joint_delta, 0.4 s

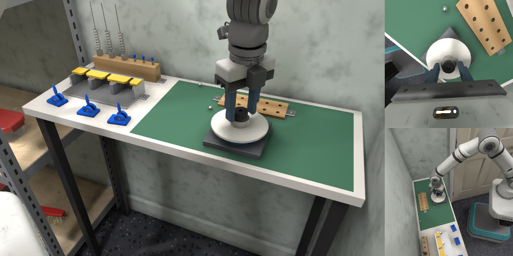R joints -14 39 99 0 42 113, 602 131 829, 0 0 -100, 99 -17 0, 46. Torso joints 443. Camera 189 -224 1192, 49 63 -60, 78 -63 -2

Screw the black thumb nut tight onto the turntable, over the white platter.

R500452503500546500500
